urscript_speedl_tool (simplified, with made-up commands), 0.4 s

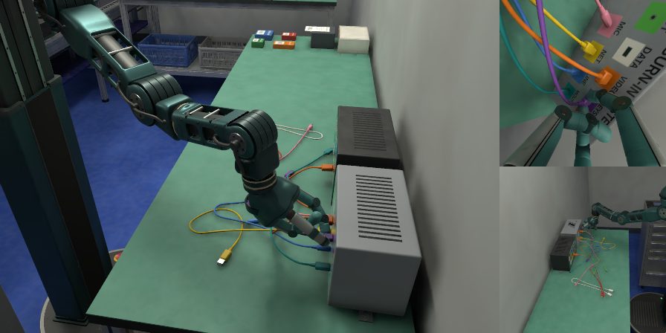R 123 539 571, 73 67 -11, 66 -74 -10, 23, tips 0 30 107, 14 8 153, -12 7 152. Base. Camera 1488, -1 56 83, 100 1 0

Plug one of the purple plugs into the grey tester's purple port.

speedl(in_tool([0.000, -0.008, -0.012, 0.00, 0.00, 0.00]), a=5)
rq_move(241)
set_thumb([0.000, 0.000, 0.000])
set_index([0.000, 0.000, 0.000])
set_middle([0.000, 0.000, 0.000])
set_base([0.000, 0.000, 0.000])
